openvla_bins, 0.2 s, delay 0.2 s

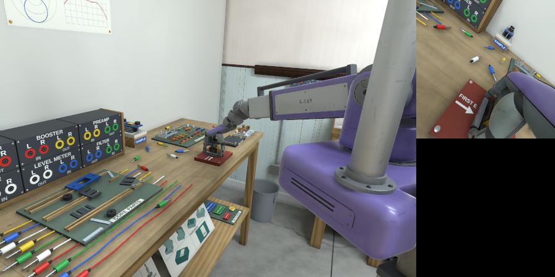R 18 58 1177, -8 96 26, -90 -18 39, 38, tips 15 8 122, 15 87 123, 6 36 86, -9 32 78, -18 32 69. Base. Camera 466, 5 -95 -32

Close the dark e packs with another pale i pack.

127 110 120 128 128 128 106 128 128 128 128 127 128 128 128 128 128 128 128 128 129 129 128 128 128
